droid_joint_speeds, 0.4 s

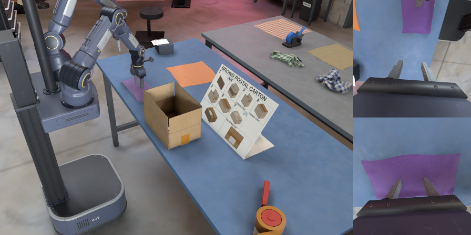R joints -38 71 -17 84 -1 37 29, 471 48 37, 0 0 -100, 4 -100 0, 60. L joints -19 35 -33 100 -2 46 -96, 474 264 183, 0 0 -100, -100 -2 0, 51. Torso joints 589. Base. Camera -181 -1525 1083, 40 68 -61, 87 -50 1

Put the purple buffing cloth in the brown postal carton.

[0.03, 0.10, 0.01, -0.04, 0.00, -0.07, 0.00, 0.45, 0.00, 0.00, 0.00, 0.00, 0.00, 0.00, 0.00, 0.54, 0.000, 0.000, 0.000, 0.000]
